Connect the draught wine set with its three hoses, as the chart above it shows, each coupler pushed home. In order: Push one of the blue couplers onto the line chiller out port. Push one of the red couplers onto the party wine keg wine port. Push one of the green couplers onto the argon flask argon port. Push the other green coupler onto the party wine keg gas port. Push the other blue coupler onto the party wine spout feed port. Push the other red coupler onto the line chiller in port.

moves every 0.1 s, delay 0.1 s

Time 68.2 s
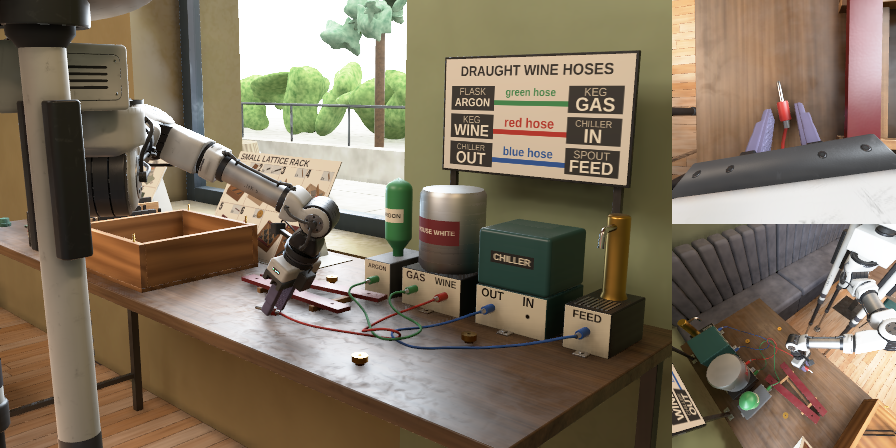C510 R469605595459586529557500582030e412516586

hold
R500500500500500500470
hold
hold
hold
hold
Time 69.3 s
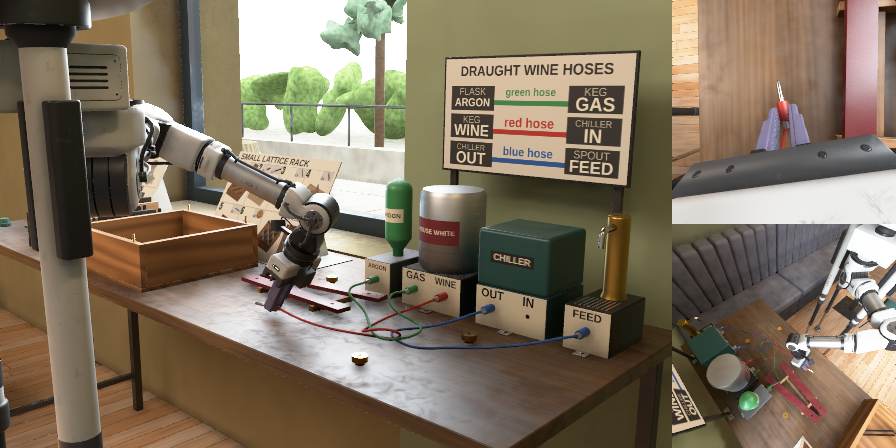C510 R469602595459586529557500582014e411516586

R514453489500508500500
R528462478500515500500
R540476468500522500500e530487498
R546488462500526501500e539492499
R548493460500527500500e541497498
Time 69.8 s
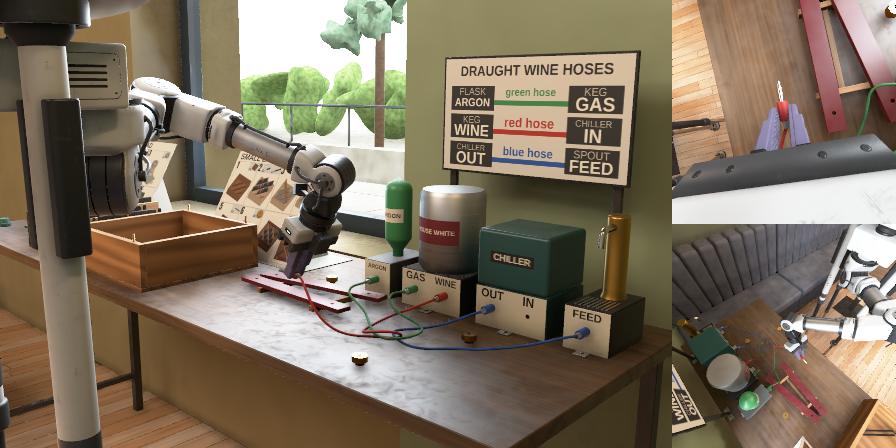C510 R485583582470586541581500559014e421503584

R549496459499527500500e543500496
R549496459499527500500e543500494
R549496459500528499500e543500491
R549497459500528499500e540500490
R549497460500528500500e541502487
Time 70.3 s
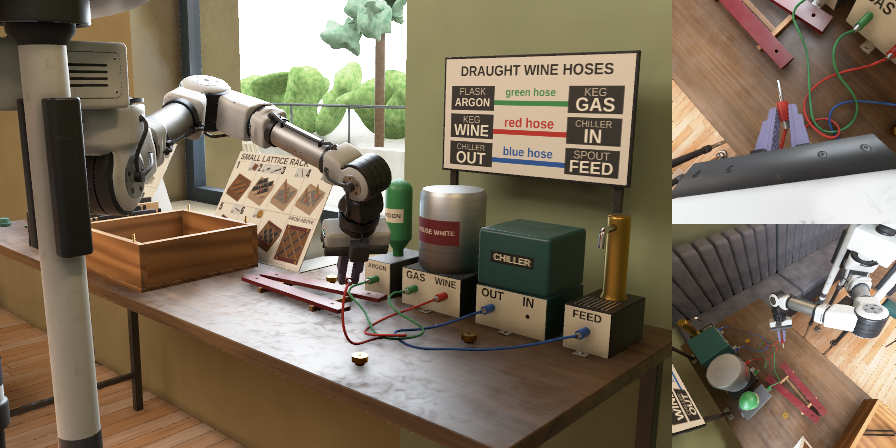C510 R509581561492586550599500516014e440503581

R549496460499528500500e537500486
R549496459499527499500e535500485
R549495459500527499500e534502484
R549496460500528500500e532503483
R549498462499528500500e529504483
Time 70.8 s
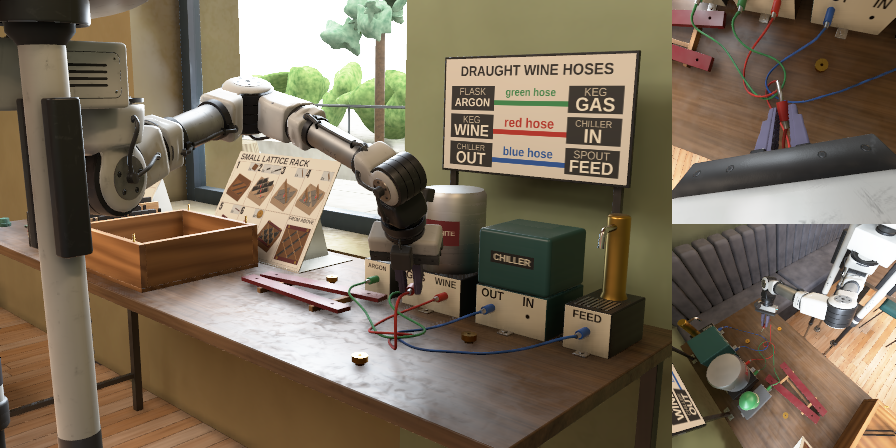C510 R536579539517586547594500465014e461504573

R552503471499527500500e525507485
R554510484500525499500e521512488
R547520509500517499500e511517496
R537527532499508499500e502520503
R528530542499503500500e498522506
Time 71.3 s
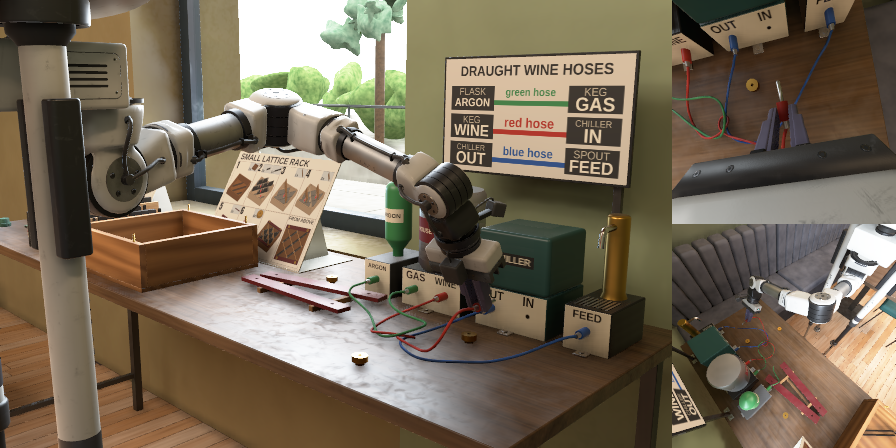C510 R564586535535587536572500430014e474511566

R523527541e500522504
R519522533e502517501
R515517524e503512499
R511511515
R507507510
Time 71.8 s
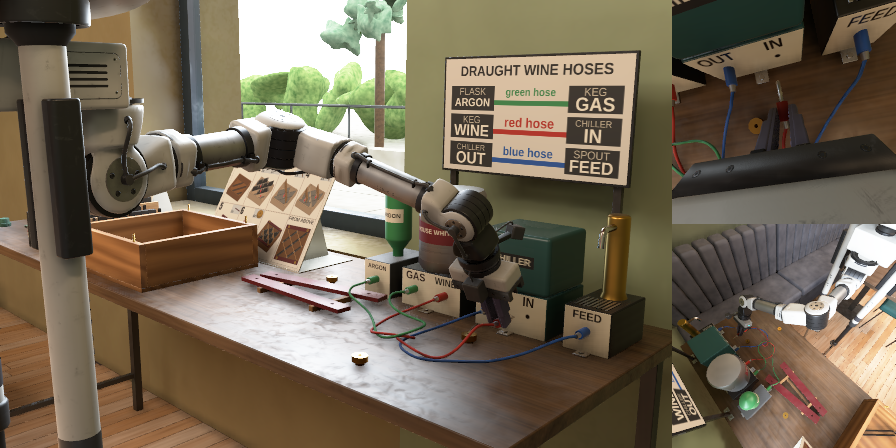C510 R574596550535587535571500429014e476520566

R504504505
hold
R500500501
hold
hold
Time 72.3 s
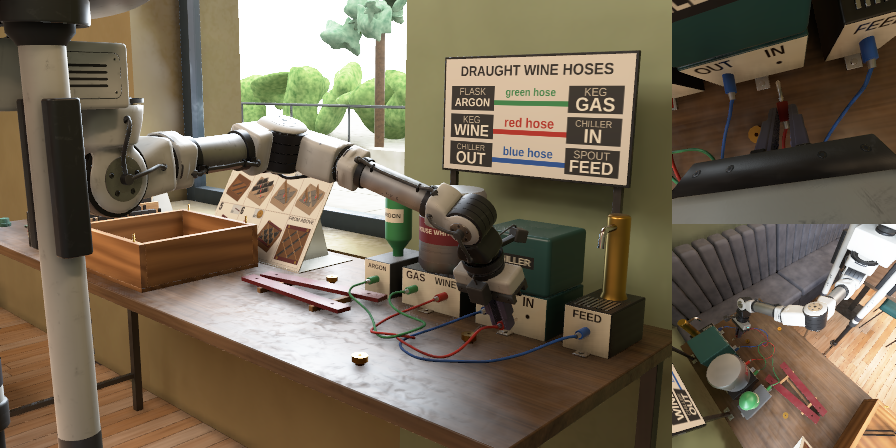C510 R576597551535587535571500430014e476521566

hold
R505500502
R510499503
R511500505
R510500506
R509500508
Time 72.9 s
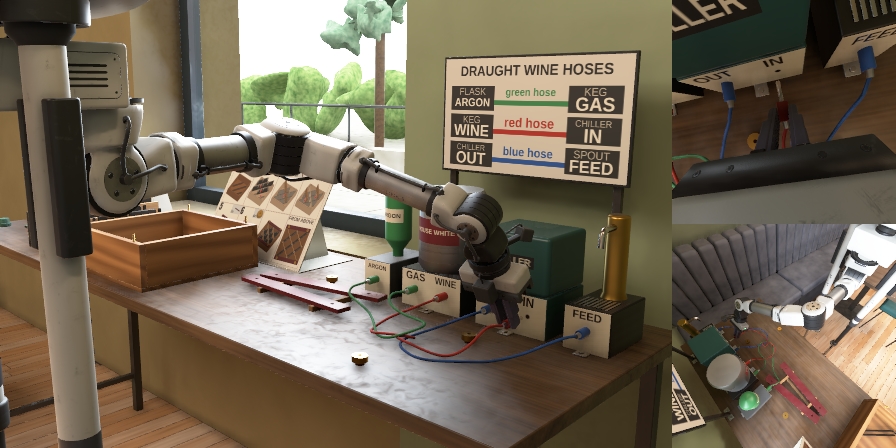C510 R579597552535587535571500430014e478522564

R509499509
R510500510e504499496
R511500512
R510500511
R509500510500500500500
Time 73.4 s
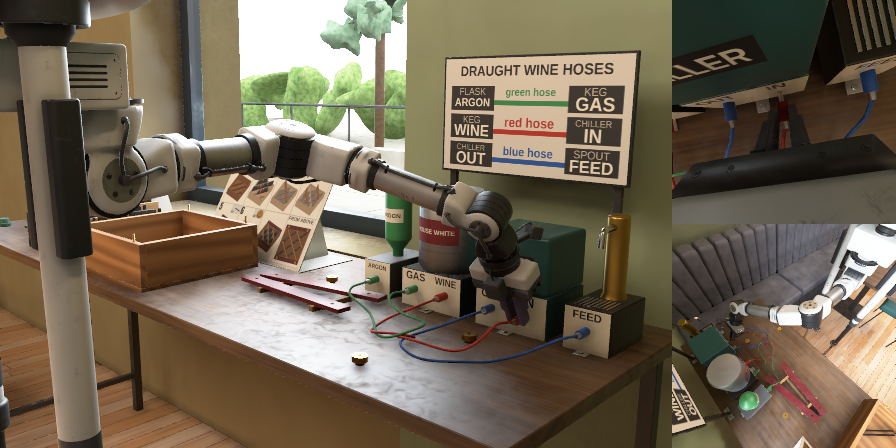C510 R585597558535587535571500430014e481523562

R507500509
R506500508
R507500509
hold
hold
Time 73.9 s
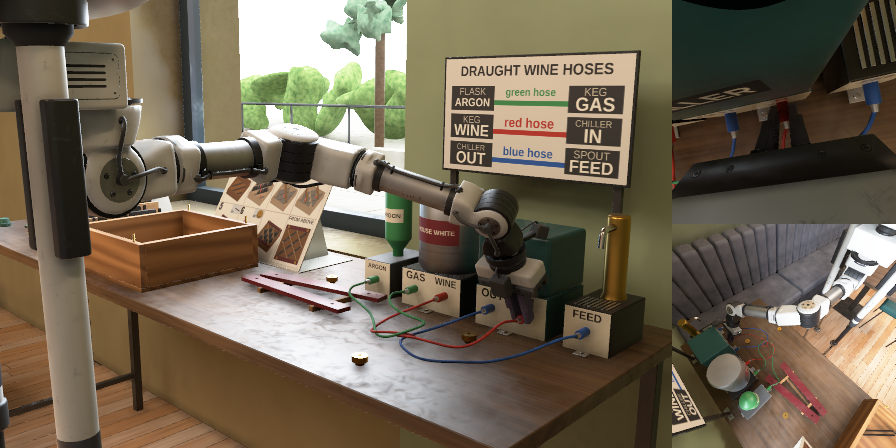C510 R586597559534588534571500429014e482524561

R503500505
R500500502
R499500501
R498500500
hold
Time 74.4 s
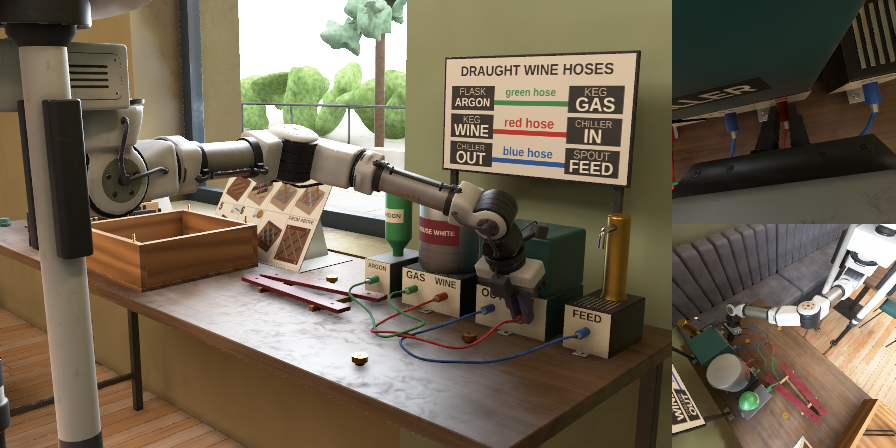C510 R586597559535587534571500429014e481524562

R498500500
hold
hold
R498500501500500500516
R499500501
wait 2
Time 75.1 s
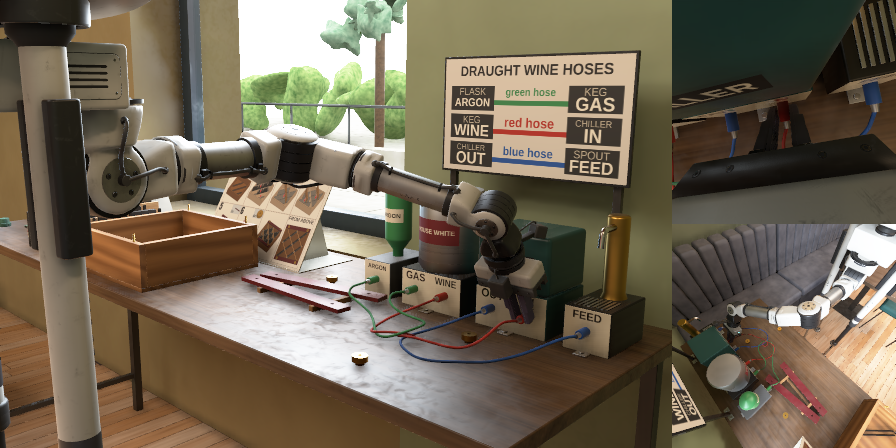C510 R586597559535587535571499430030e481524562

hold
hold
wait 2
R497489497
R493477493e497483503
R488467488e492474505
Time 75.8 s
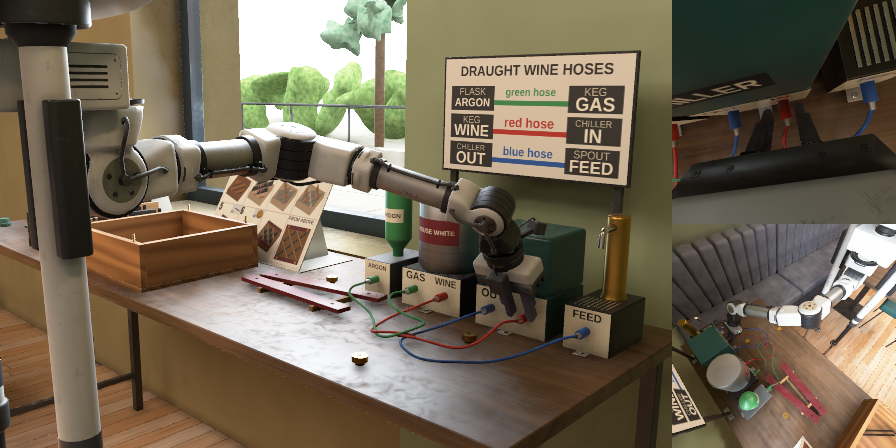C510 R585594558535587535571499429030e480523562

R484463484
R481463481
R480465481
R482471482e492479502
R486478486
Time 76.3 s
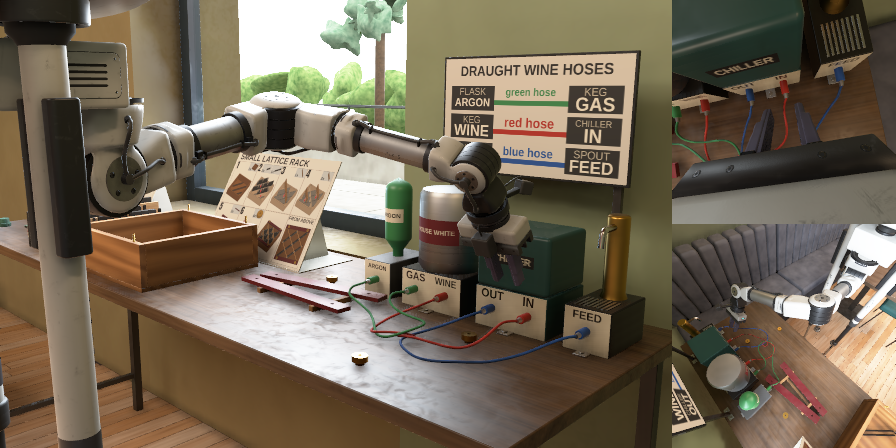C510 R576575549536587535571499429030e474510566

R493488492
hold
R500500499
hold
hold
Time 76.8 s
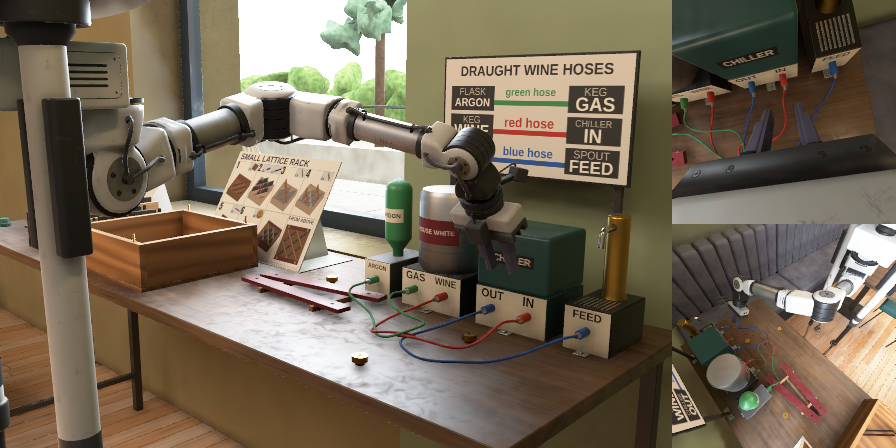C510 R573571546535587535571500429030e473506566

hold
hold
hold
hold
hold
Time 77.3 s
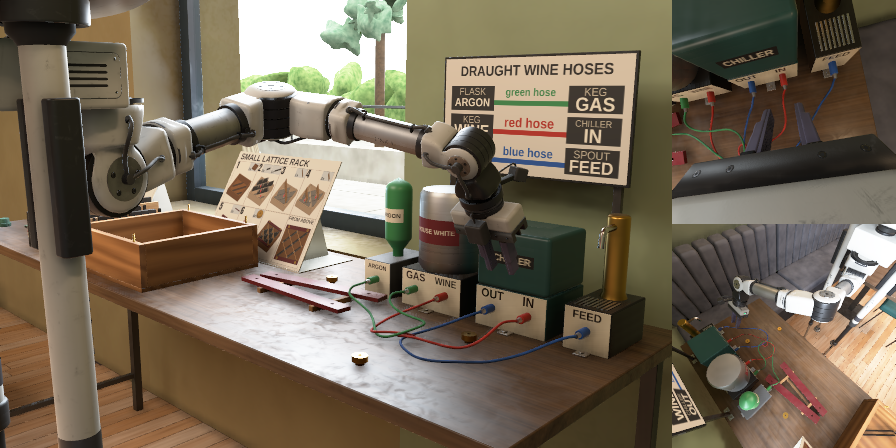C510 R573571546535587535571500429030e473506566

hold
hold
hold
hold
hold
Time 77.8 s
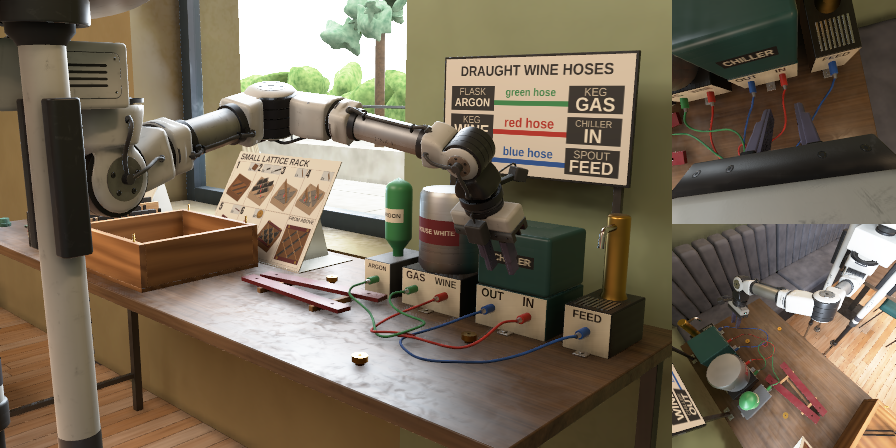C510 R573571546535587535571500429030e473506566

done
